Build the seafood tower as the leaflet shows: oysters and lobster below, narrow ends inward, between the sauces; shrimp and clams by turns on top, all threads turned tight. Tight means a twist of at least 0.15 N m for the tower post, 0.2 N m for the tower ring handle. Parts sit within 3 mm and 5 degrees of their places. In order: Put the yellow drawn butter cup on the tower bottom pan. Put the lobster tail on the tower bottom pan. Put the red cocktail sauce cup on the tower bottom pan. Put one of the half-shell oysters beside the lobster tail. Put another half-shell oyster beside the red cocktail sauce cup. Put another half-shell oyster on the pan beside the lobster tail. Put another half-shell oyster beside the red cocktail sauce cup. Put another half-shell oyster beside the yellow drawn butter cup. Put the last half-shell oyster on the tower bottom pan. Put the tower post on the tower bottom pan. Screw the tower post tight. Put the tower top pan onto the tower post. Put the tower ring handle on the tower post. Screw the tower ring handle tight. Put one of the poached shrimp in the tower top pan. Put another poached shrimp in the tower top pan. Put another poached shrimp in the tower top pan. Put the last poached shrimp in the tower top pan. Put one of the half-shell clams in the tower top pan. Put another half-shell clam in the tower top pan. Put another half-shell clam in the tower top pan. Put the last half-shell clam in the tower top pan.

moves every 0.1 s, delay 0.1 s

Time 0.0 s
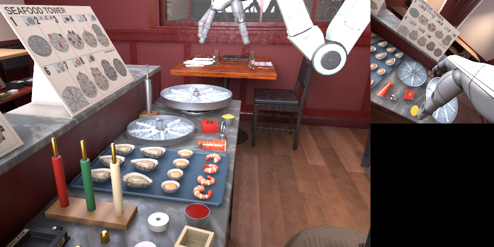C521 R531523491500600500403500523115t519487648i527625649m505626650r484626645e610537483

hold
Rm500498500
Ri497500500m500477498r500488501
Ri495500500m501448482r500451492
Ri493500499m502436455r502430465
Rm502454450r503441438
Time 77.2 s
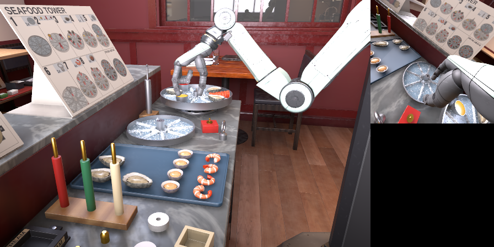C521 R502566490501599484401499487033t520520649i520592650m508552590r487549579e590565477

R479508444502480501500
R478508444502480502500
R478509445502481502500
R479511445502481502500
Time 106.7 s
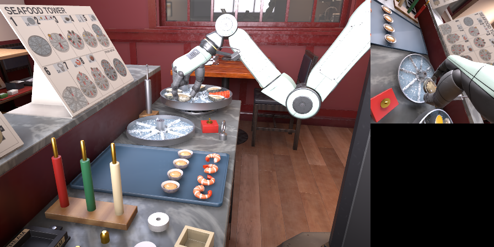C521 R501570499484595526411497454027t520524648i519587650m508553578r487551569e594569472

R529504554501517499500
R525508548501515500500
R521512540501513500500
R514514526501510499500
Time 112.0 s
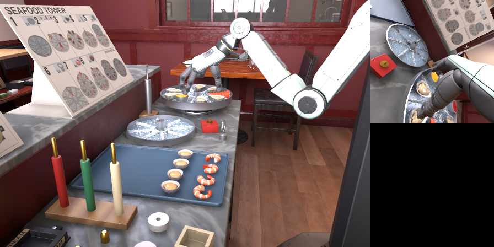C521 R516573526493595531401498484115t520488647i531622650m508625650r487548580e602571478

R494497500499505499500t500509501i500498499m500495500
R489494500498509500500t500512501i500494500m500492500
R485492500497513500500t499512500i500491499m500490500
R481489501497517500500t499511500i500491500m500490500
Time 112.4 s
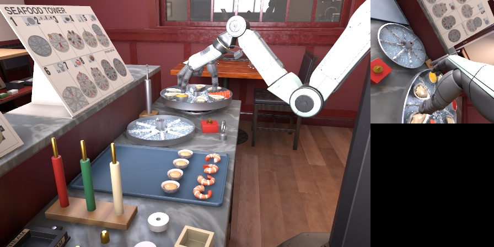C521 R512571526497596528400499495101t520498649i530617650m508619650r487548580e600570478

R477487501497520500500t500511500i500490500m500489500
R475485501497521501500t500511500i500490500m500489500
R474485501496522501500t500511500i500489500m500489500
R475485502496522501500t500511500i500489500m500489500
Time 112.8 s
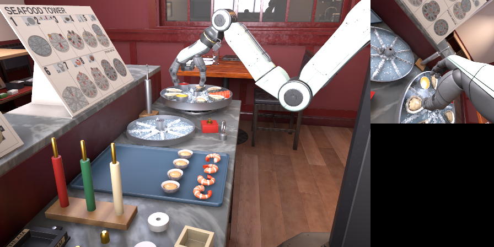C521 R502565527505597523403499525073t520512649i530604650m508605650r487548580e589565479

R475485502497522502500t500510500i500489500m500489500
R475485501497522502500t500509500i500489500m500489500
R475485501497522502500t500507500i500490500m500489500
R475485502497522503500t500501500i500495500m500495500
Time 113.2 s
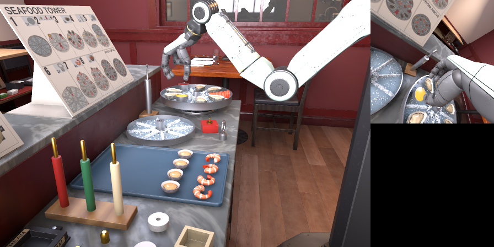C521 R491559527509599514418500557047t519524649i530590650m508591650r487548580e577557479

R475486502497522503500t500502500i500497500m500495500
R476486501498522503500t500499500m500499500
R476485501498522504500t500504499i500497499m500498499r500500498
R476485501498521504500t500502500i500499500m500499500r499500500
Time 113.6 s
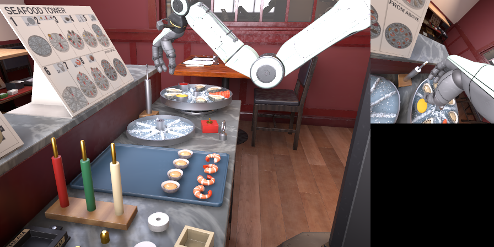C521 R480553528509599506442500581041t520526649i530585650m508586650r487548580e564546479

R476485502498521504500t500502500i500499500r499500500
R476485501499522504500t500504500i500498500m500498500r500501498
R478486501499521504500t500500501i501500500m501500500r501500500
R481488501500518504500t500499500i500501500
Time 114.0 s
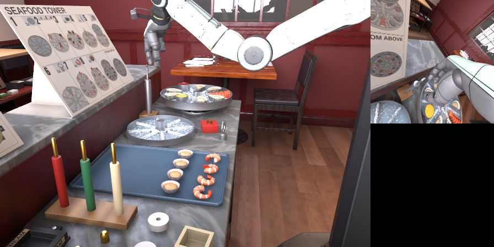C521 R470546528504600501472500596035t520529648i530583650m508584649r486549578e553532478

R484490500500514503500
R489493500500510502500i500501500r500500501
R494496501500506502500
R498498500
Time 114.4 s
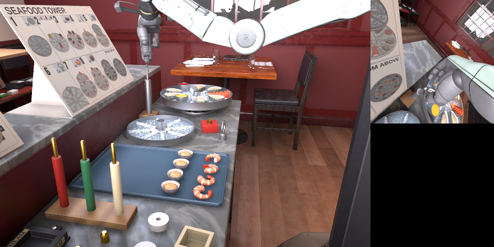C521 R463543528501600500491500600038t519528648i531585650m509585649r487548579e546520477

hold
R500500500500500500500
hold
hold
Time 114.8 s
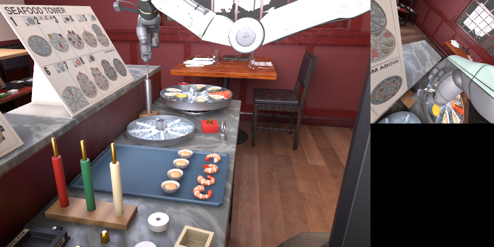C521 R463542528500600500492500600038t519528648i531585650m509585649r487548580e546519477

hold
R500505500
R500512500
R500522499
R500529499
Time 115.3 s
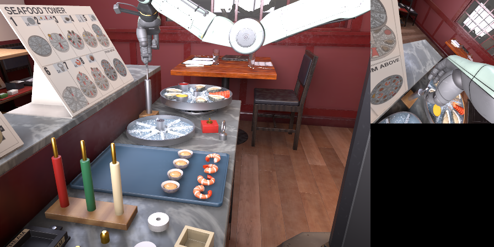C521 R463545528500600500492500600038t519528648i531585650m509585649r487548580e546520477

R501531500
R501528500
R500523500
R500519500
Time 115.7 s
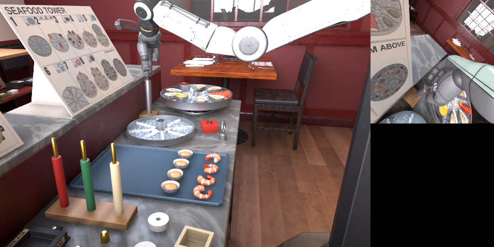C521 R463558528500600500492500600038t519528648i531585650m509585649r487548580e549526477

R500515500
R501511500
R500507500
R500504500
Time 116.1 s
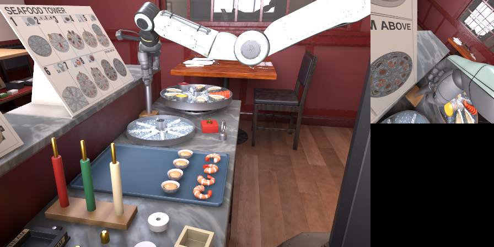C521 R463565528500600500492500600038t519528648i531585650m509585649r487548580e550528476

hold
hold
Rt500503500i500497500m500497500
Rt500505500i500496500m500496500
Ri500496500m500496500
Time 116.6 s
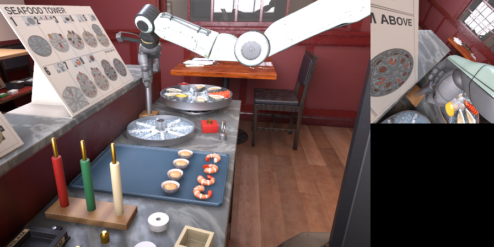C521 R463566528500600500492500600037t519528648i531584650m509584650r487548580e550528476

Rt500504500i500495500m500496500
Rt500503500i500495500m500496500
Rt500503500i500495500m500496500
Rt500503500i500495500m500495500
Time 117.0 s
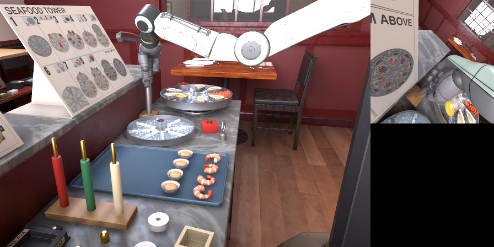C521 R463566528500600500492500600026t520533648i531578650m509579650r487548580e550528476

Rt500504500i500495500m500495500
Ri500495500m500495500
Rt500499500i500495500m500501500
Rt500504499i499499499m499498499
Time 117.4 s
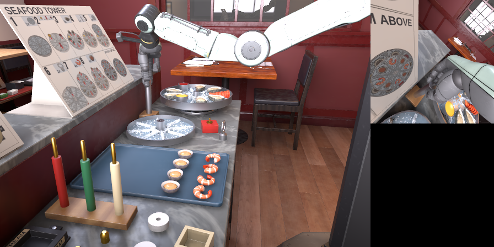C521 R463566529500600500492500600019t520535649i531573650m509574650r487548580e550528476

Rt501512497i499497498m499495498r500500497
Rt501514496i499496498m499494498r500500496
hold
Ri499494499m500494498r500500496
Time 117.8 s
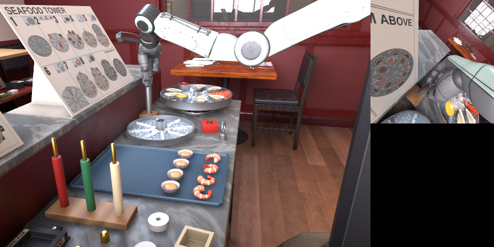C521 R463566528500600500492500600017t520537648i531572650m508574650r487549577e550528476

hold
Ri499494498r500500497
R500500499r500501497
hold
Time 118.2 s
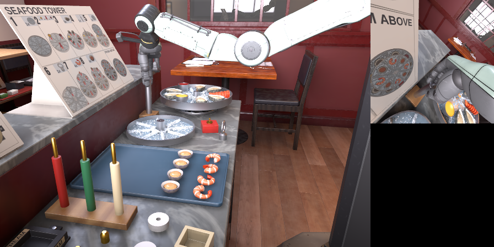C521 R463566529500600500492500600016t520537648i531571650m508574650r487549573e550528476

Rr500501497
hold
R500497500r499501497e500497500
R500491500e500492500
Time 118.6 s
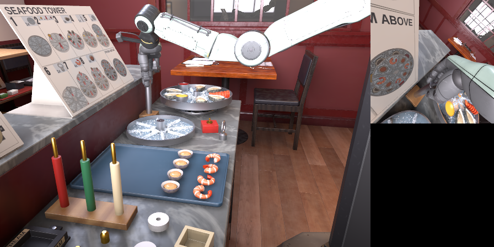C521 R463566528500600500492500600016t520537648i531571650m508574650r487550570e550528476

R500485500t500512497m500493497r500502498e500485500
R501479500t500514496i499494498e500480500
R501474500t501516496i499493498m500492497e500477500
R501471500t501517495m499491496e499476500
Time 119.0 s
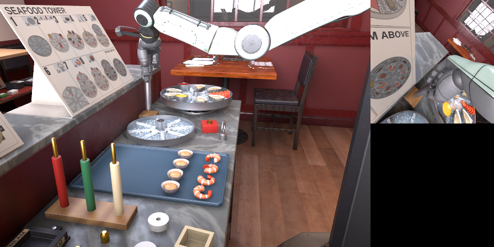C521 R463560528500600500492500600016t520537648i531571650m508574650r487552567e550523476

R500472500e499476500
R500476500t501516495e499477500
R500479500e500478500
R500477500e500478500
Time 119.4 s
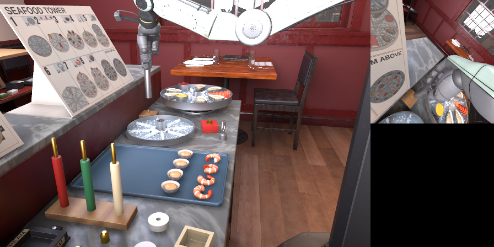C521 R463548528500600500492500600015t520538648i531571650m508574650r487552567e550512476

R500478500e500479500
R500479500e500480500
R501480499e500480500
R500479499e500479500
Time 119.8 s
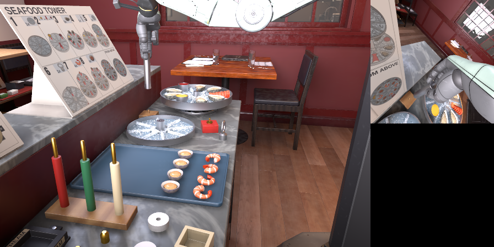C521 R463539528500600500492500600015t520538648i531571650m508574650r487552567e550503476

R500478500e500479500
R500479500e500480500
R501480500e500480500
R501479500e500479500
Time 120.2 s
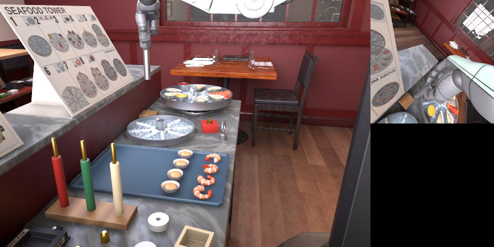C521 R463530528500600500492500600015t520538648i531571650m508574650r487552567e550494476

R500479500e500479500
R500483500e500481500
R501489499e501486500
R501495499
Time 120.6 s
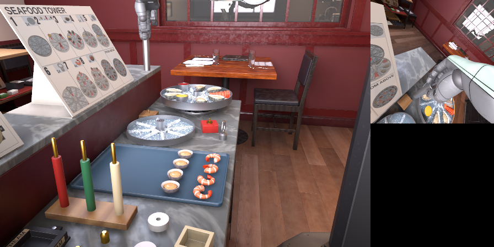C521 R463522528500600500492500600015t520538648i531571650m508574650r487552567e550485476

hold
R500499500
hold
hold
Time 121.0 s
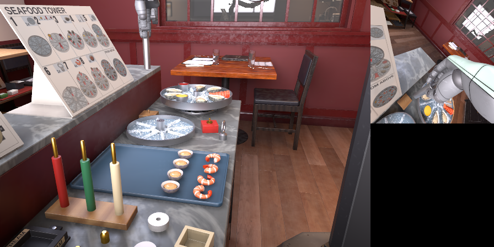C521 R463521528500600500492500600015t520538648i531571650m508574650r487552567e550484476

R502496501500496500500i498492497m500491496
R505494502500490500500
R511496505500483500500
R516499509500478500500
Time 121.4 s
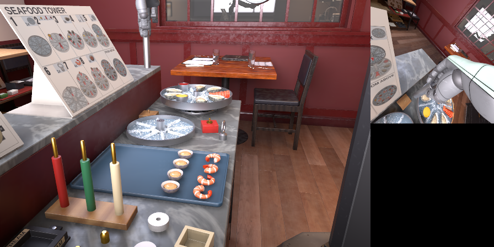C521 R464520529500600500485500599015t520538648i531571649m508574650r487552567e552486477

R520501511500473500500
R522503512500469500500
R522506512500468500500
R522506512499467500500
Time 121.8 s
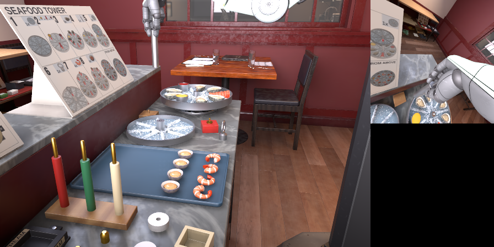C521 R472521533500600500448500585015t520538648i531571649m508574650r487552567e564500481

R522507512499467500500
R522507513500467500500
R522508512499467500500
R522508512499467500500
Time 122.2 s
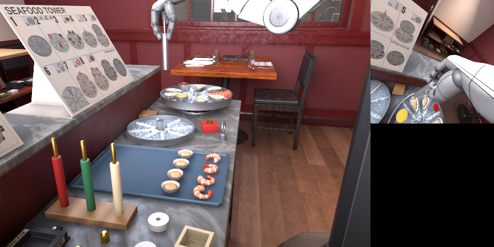C521 R481524538501600501413500549015t520538648i531571649m508574650r487552567e575507489

R522509512499468500500
R522509512499468500500
R522509512499467500500
R522509512499467499500
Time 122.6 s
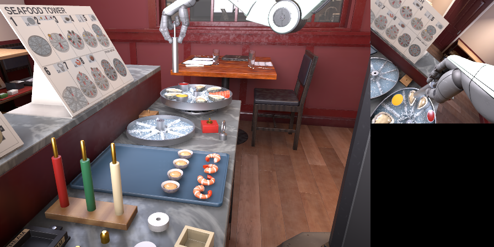C521 R491528544500600501400500502015t520538648i531571649m508574650r487552567e582507498

R521508512499467499500
R521509512499467500500
R522509512499467500500
R522509512499467499500
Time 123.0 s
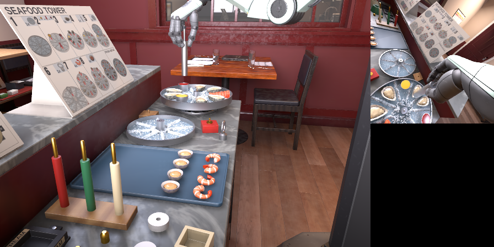C521 R500532549500600501412500453015t520538648i531571649m508574650r487552567e582500508

R520508511500469499500
R518507509500472500500
R514505507500479500500
R509502505500486499500
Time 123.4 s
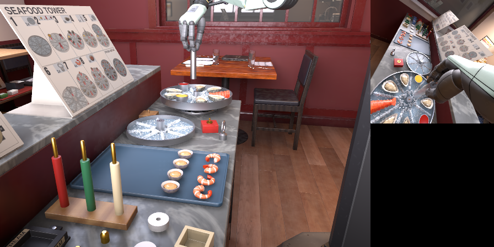C521 R509537554499600500443500418015t520538648i531571649m508574650r487552567e579487518

R505500502500493499500
hold
hold
hold
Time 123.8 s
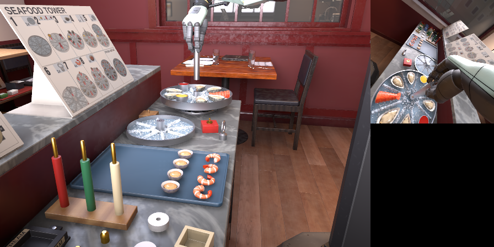C521 R512538555500600499455500411015t520538648i531571649m508574650r487552567e577482520

hold
R500504499
R501509499500500501500
R501513499
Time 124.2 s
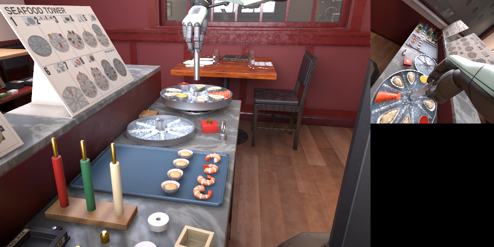C521 R512538555500600500454500411015t520538648i531571649m508574650r487552567e577482520

R501515499500500501500
R501514499
R501512499
R500508500t500516495
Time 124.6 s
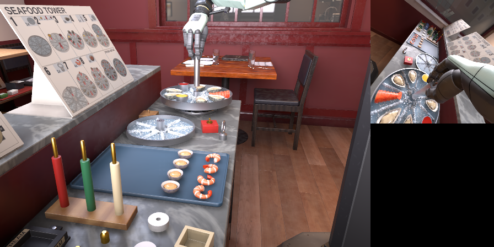C521 R512545555499600499454499411015t520538648i531571649m508574650r487552567e578484520

R500504500
hold
hold
hold
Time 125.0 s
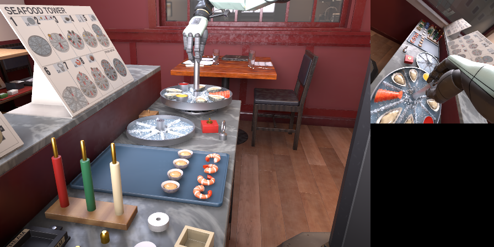C521 R512548555499600499454499411015t519538648i531571649m508574650r487552567e578483520

hold
R500501500
R500503500t500514496i499494498
R500503500
R500502500500501500500t500513496
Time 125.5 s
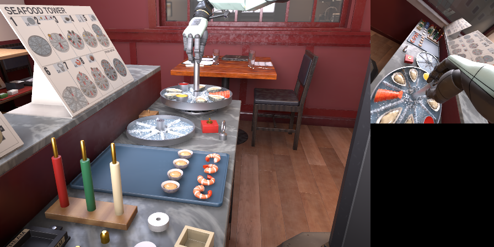C521 R512549555499600499454499411015t519538648i531571649m508574650r487552567e578483520

R500500499500509500500m500492496
R500500499500517500500
R500500500500522500500t501513497m500492497
R500500500501526500500
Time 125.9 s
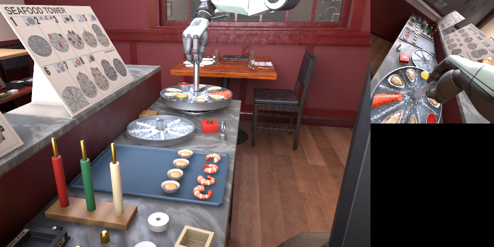C521 R512549554499600499440499420016t518537648i531570649m508574649r487552567e581489518

R500500500501528501500
R500500500500530501500
R500500500500533500500
R500500500500536500500
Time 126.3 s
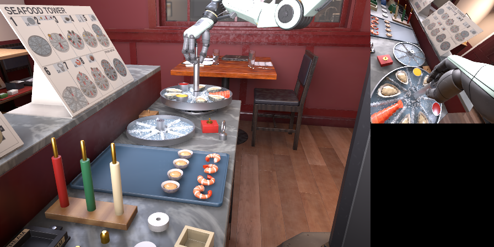C521 R512549554499600500411499454016t519538648i531571649m508574650r487552567e590505509

R499500500500538500500
R499500500500538500500
R500500500500538500500
R500500500501537500500
